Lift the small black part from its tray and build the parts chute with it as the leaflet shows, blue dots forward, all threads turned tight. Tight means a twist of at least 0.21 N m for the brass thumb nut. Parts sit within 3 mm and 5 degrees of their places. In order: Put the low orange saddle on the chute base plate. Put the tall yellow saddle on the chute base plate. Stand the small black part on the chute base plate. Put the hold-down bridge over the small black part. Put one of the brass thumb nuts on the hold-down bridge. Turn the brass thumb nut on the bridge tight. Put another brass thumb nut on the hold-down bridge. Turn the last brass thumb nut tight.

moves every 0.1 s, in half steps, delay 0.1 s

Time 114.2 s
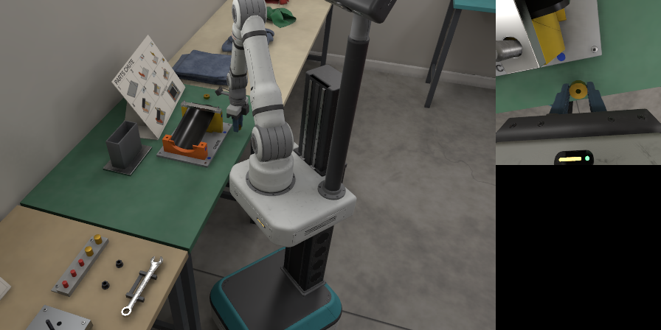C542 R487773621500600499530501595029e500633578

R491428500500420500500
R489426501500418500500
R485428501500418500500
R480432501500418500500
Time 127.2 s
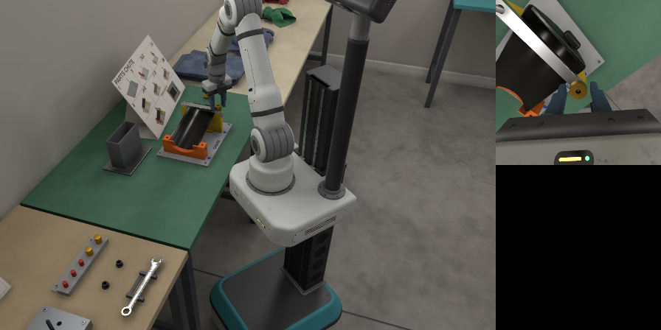C542 R468751622499600499567501574039e495625565

R500500500502378499500
R499500498502376499500
R499500498500376500500
R500500500500378500500
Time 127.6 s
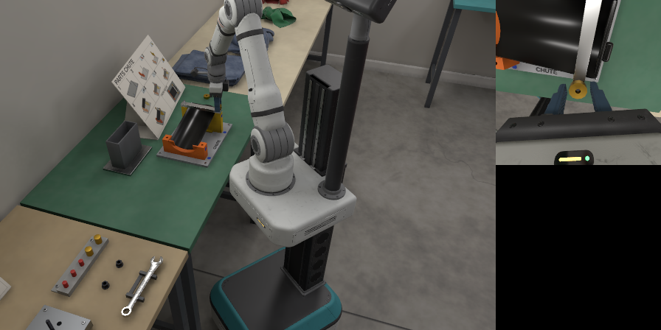C542 R468751622500600499484501599039e495625565

R501500502500378500500
R500500500500378500500
R500500500500376500500
R500500500500376500500
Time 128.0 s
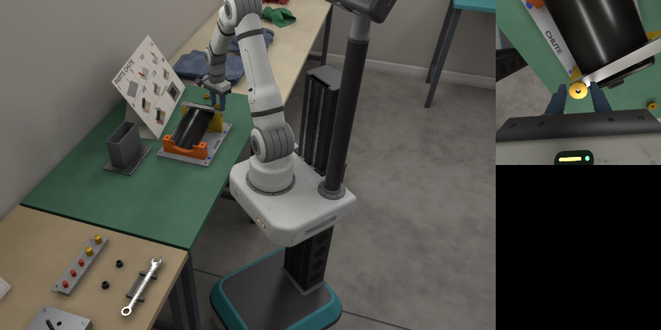C542 R468751622500600499419500559039e495625565

R500498500500386500461
R499498498500428500500
R500500500500472500500
R500500500
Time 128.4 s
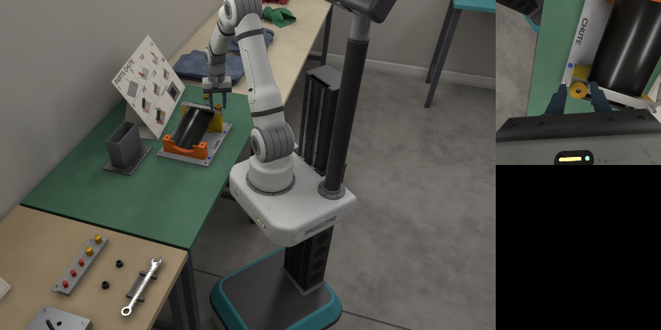C542 R468751622500600499401500486034e495625565

hold
R500500500
hold
hold
R500500500500550500500
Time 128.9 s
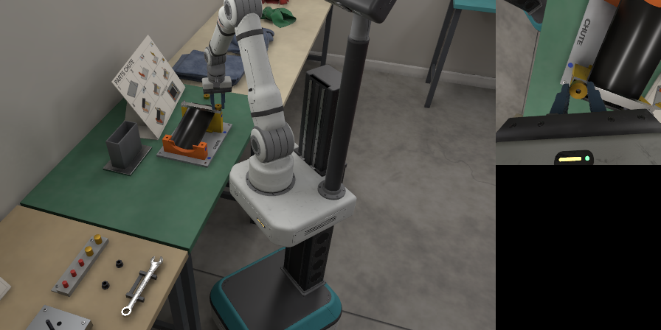C542 R468751622500600499401500485029e495625565

R500500500500600500500
R500500500500622500500
R500500500500622500500
R500500500500622500500
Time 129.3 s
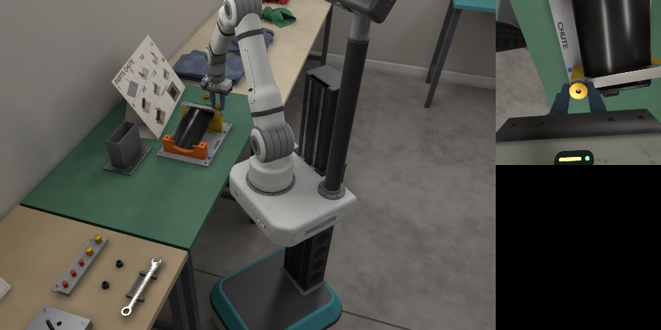C542 R468751622500600499420500560029e495625565

R500500500500624500500
R500500500500624500500
R500500500500622500500
R500500500500622500500
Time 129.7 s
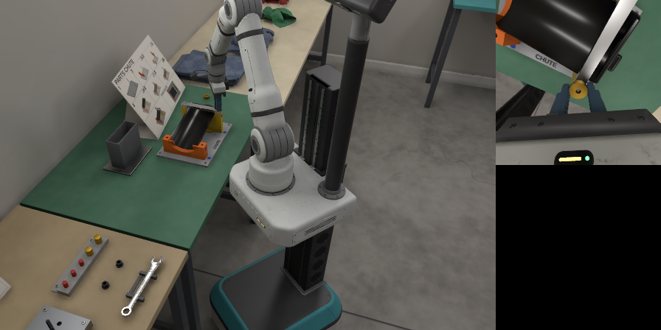C542 R468751622500600499497501600029e495625565

R500500500500624500500
R500500500500624500500
R500500500500624500500
R500500500500622500500
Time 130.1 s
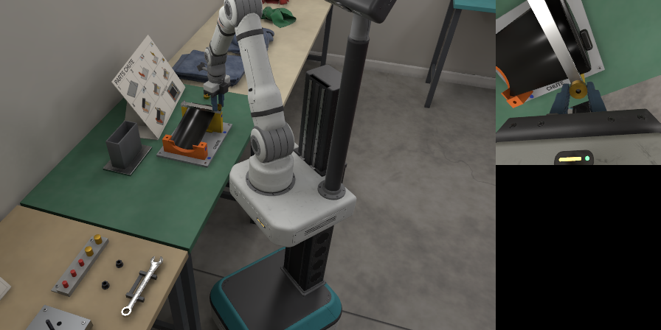C542 R468751622500600499569501572029e495625565

R500500500500622500500
R500500500500624500500
R500500500500624500500
R500500500500622500500
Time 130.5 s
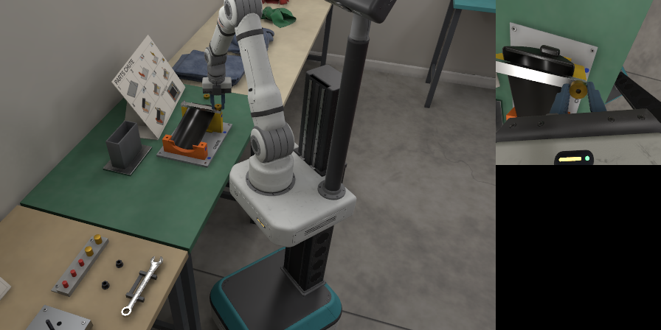C542 R468751622500600500598500480029e495625565

R500500500500622500500
R500500500498624501500
R500500500498624501500
R500500500500624500500
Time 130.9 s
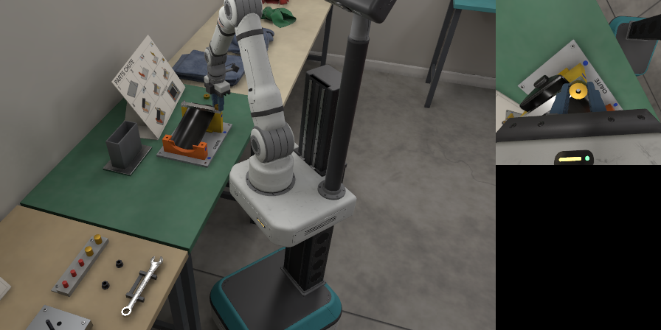C542 R468751622499600499545500411029e495625565

R500500500499622498500
R500500500500622500500
R500500500500616500511
R500500500500574500500
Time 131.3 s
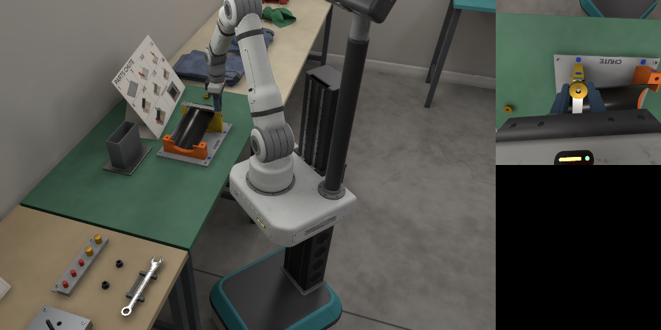C542 R468751622500600499461499408029e495625565

R500500500500528500500
hold
R500500500500492500500
R500500500500450500500
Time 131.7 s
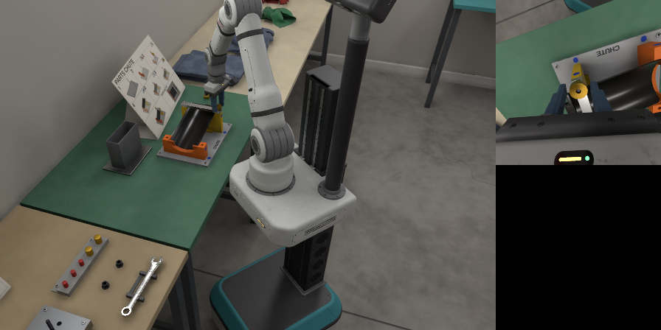C542 R468751622500600499451499413040e495625565

R500500500500404500500
R500500500500382500500
R500500500500378500500
R500500500500376500500
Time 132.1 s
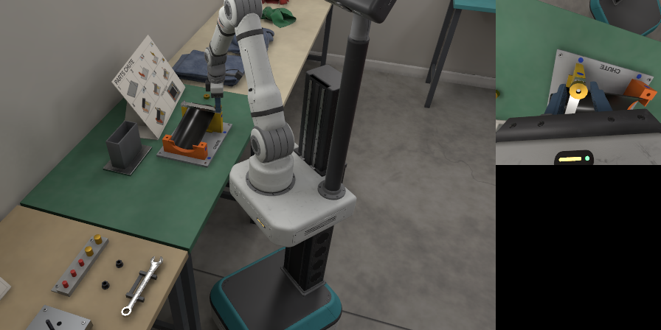C542 R468752622500600499526499403040e495625565

R500500500500376500500
R500500500500378500500
R500500500500378500500
R500498500500376500500
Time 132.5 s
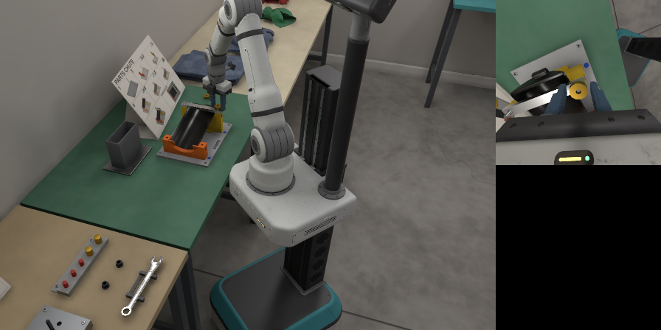C542 R468752622500600499592500460040e495625565

R500498500500376500500
R500500500500378500500
R500500500500378500500
R500500500500376500500
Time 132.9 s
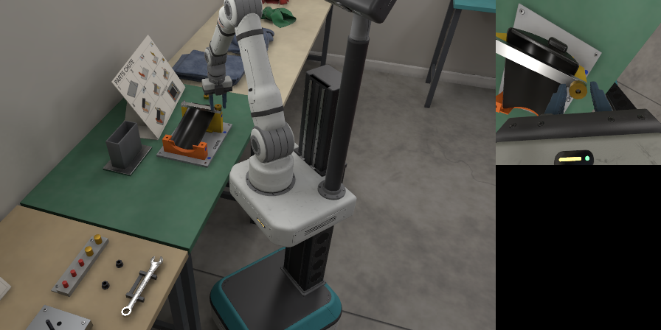C542 R468752622500600499588501547040e495625565

R499500498500376500500
R499500498500378500500
R500500500500378500500
R500500500500376500500
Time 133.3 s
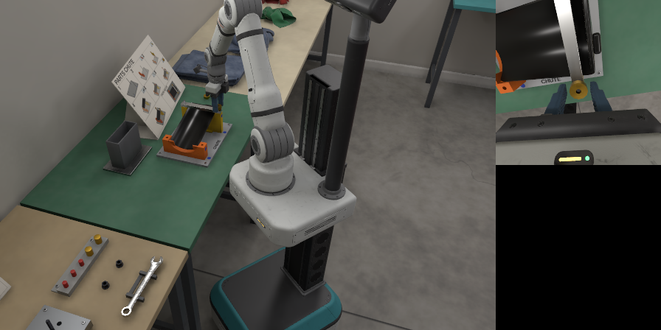C542 R468752622500600499518501598040e495625565

R500500500500376500500
R500500500500378500500
R500498500500378500500
R500498500500376500500
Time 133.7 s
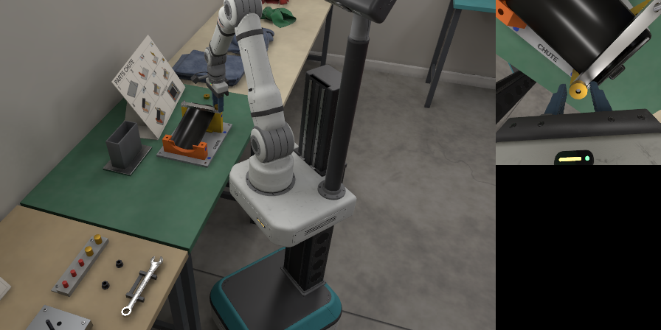C542 R468752622500600499434501575040e495625565

R500500500501376502500
R500500500501378502500
R500500500500386500460
R500500500500426500500
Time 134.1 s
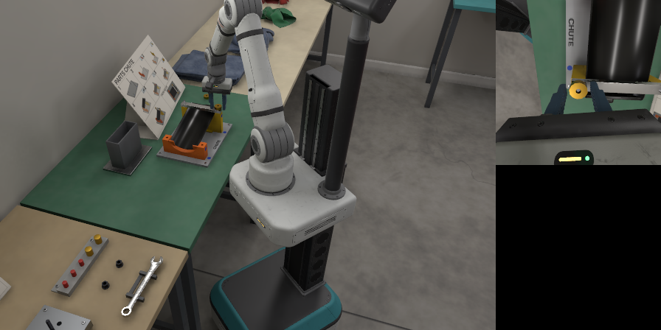C542 R468751622500600499400500498040e495625565

R500500500500472500500
hold
hold
hold
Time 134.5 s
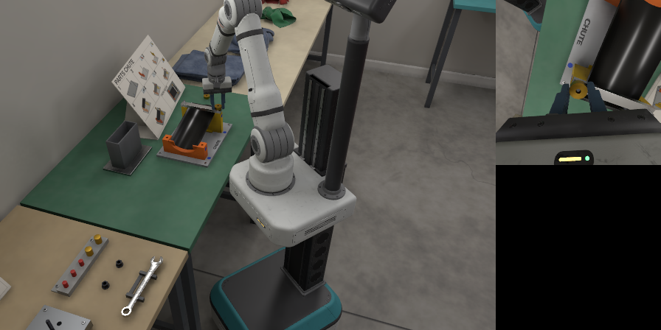C542 R468752622500600499401500485029e495625565

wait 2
R500500500500550500500
R500500500500600500500
R500500500500622500500
R500500500500622500500
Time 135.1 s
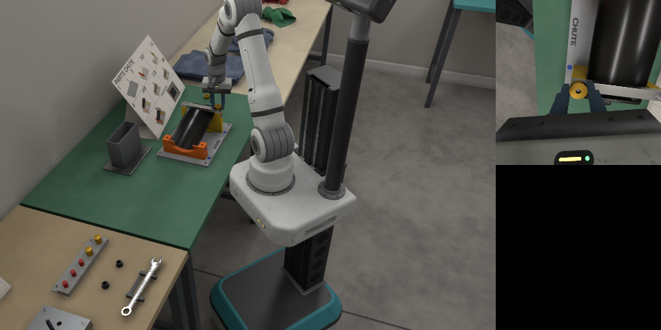C542 R468752622500600499405500531029e495625565

R500500500500622500500
R500500500500622500500
R500500500500624500500
R500500500499624498500
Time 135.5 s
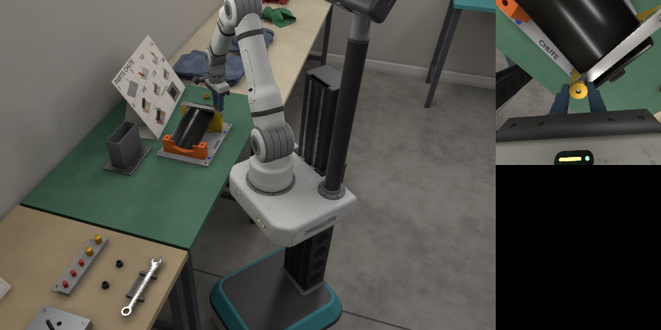C542 R468752622499600499464500593029e495625565

R500500500499624498500
R500500500500622500500
R500500500500622500500
R500500500500624500500
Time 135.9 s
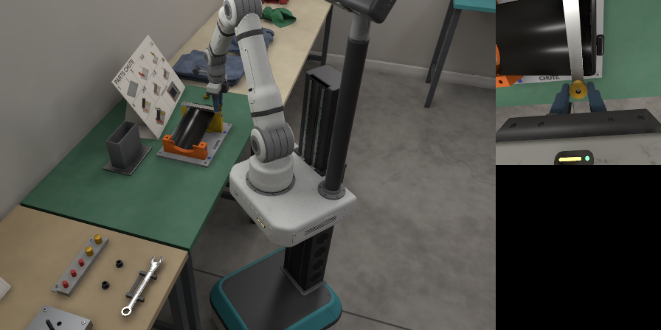C542 R468752622500600499541501591029e495625565

R500500500500624500500
R500500500500624500500
R500500500500622500500
R500500500500622500500
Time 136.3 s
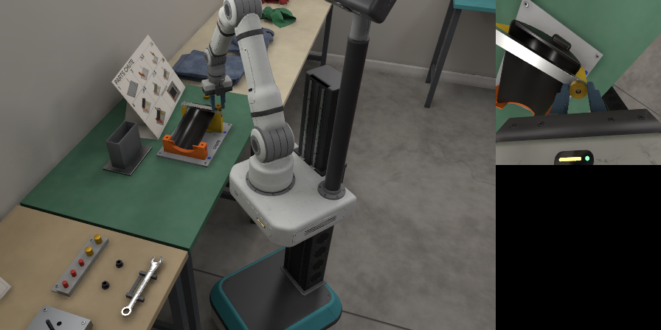C542 R468752622500600499597500524029e495625565

R500500500500624500500
R500500500500624500500
R500500500500622500500
R500500500500622500500
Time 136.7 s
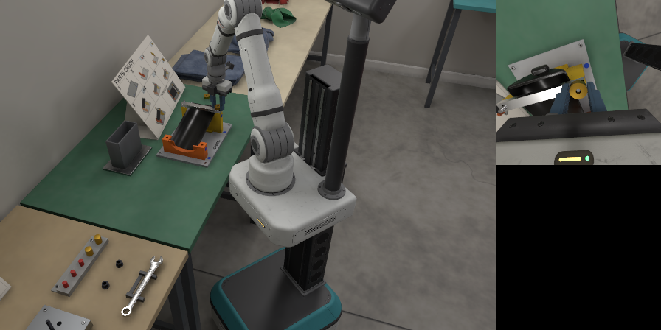C542 R468752622500600499572500431029e495625565

R500500500500624500500
R500500500500624500500
R500500500500624500500
R500500500500614500510
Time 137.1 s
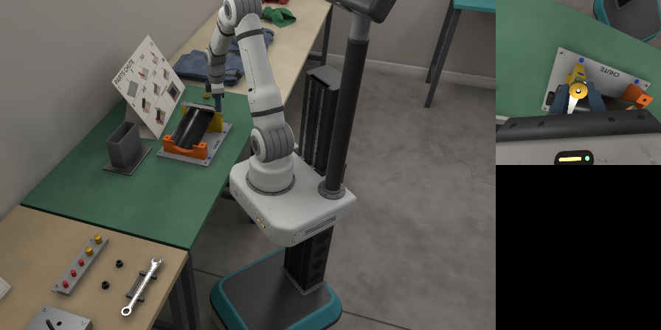C542 R468752622500600499502499400029e495625565

R500500500500572500500
R500500500500528500500
hold
hold
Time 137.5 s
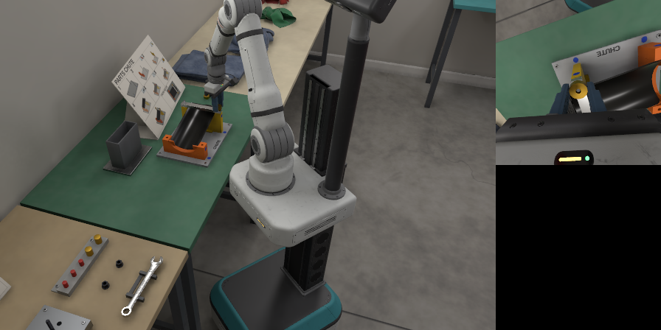C542 R468752622500600499449499414030e495625565

hold
R500498500500492500500
R500498500500450500500
R500500500500406500500
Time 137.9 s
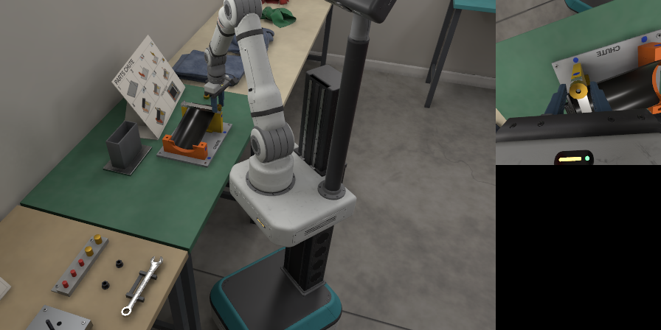C542 R468752622500600499455499411039e495625565

R500500500500382500500
R500500500500378500500
R500500500500378500500
R500500500500378500500
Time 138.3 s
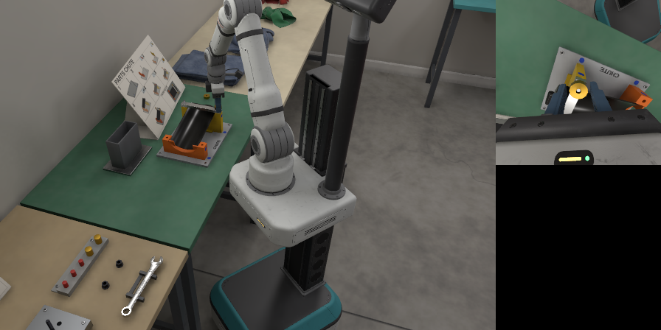C542 R468752622500600499537500407039e495625565

R500500500500376500500
R500500500500376500500
R500500500500378500500
R500500500500378500500
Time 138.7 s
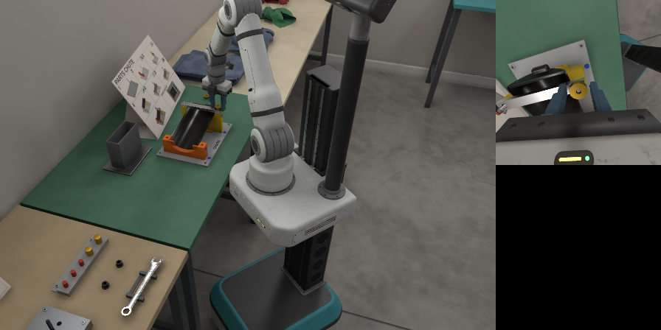C542 R468752622500600500596500471039e495625565

R500498500500378500500
R500498500500378500500
R500500500500378500500
R500500500500376500500
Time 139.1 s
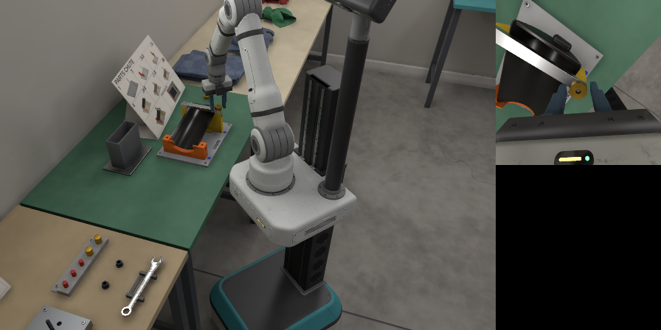C542 R468752622499600499583501556039e495625565

R500500500500376500500
R500500500500378500500
R500500500500378500500
R499500498500378500500
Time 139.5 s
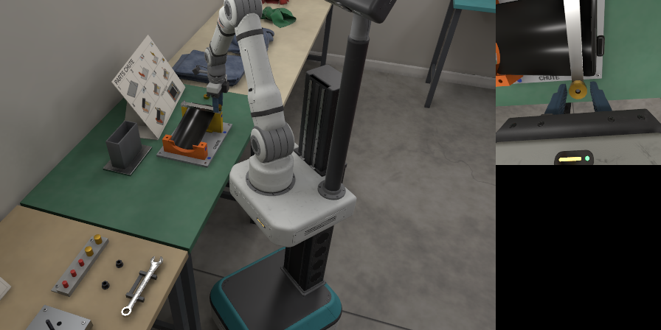C542 R468752622500600499508501600039e495626566

R501500497500378500500
R502500499500378500500
R500500500501378502500
R500500500501376502500
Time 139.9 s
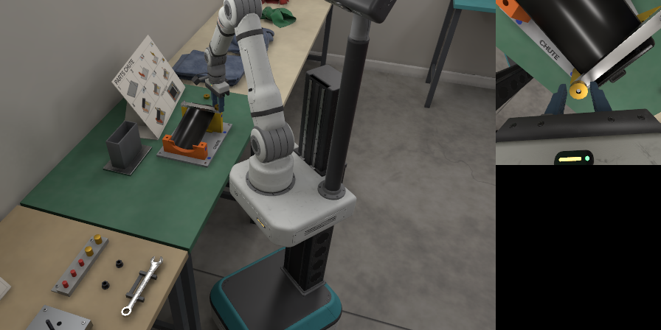C542 R468752622500600499427501569039e495626566

R500498500500376500500
R500498500502386499461
R498500501500428500500
R500500500500472500500
